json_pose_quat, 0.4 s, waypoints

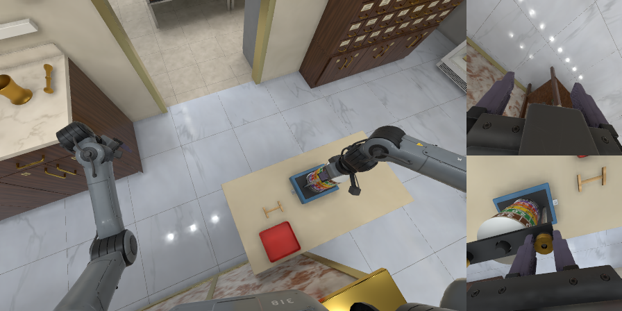R 361 -409 304, 0 0 -100, -18 98 0, 29. L 508 430 332, 0 0 -100, 81 -58 0, 94. Base. Camera 216 -6 1009, 36 -4 -93, -11 -99 0
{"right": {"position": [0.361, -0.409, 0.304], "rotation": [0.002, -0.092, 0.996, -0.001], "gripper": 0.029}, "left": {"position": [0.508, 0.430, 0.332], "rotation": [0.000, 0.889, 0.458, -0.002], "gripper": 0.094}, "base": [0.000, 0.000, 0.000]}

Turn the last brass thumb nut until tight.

{"right": {"rotation": [0.001, 0.266, 0.964, -0.002], "gripper": 0.044}, "left": {"position": [0.508, 0.431, 0.332]}}
